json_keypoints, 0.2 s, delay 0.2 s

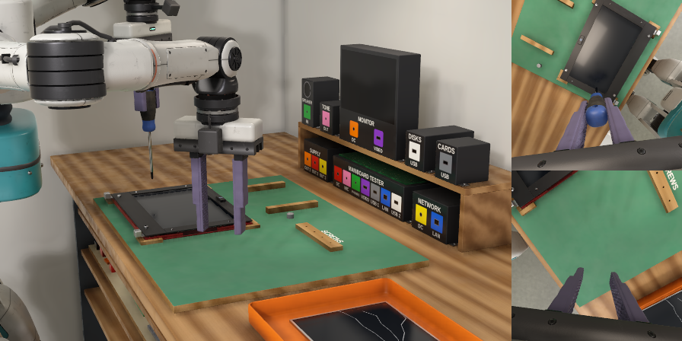R 395 -332 98, 0 0 -100, 82 -57 0, 50. L 359 121 218, 0 0 -100, -75 -66 0, 31. Base. Camera 112 -1463 489, 28 93 -25, 96 -29 -2
{"right": {"points": [394.2, -331.9, 218.4, 365.8, -312.3, 98.3, 423.2, -351.9, 98.5]}, "left": {"points": [358.8, 121.1, 337.5, 340.2, 104.4, 217.4, 378.3, 138.2, 217.6]}, "base": [0.0, 0.0, 0.000]}

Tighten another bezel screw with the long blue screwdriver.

{"right": {"points": [394.3, -331.8, 218.3, 365.9, -312.2, 98.2, 423.3, -351.8, 98.4]}, "left": {"points": [314.9, 116.3, 342.6, 315.8, 106.2, 222.6, 314.5, 126.5, 222.6]}, "base": [0.1, 0.1, 0.000]}
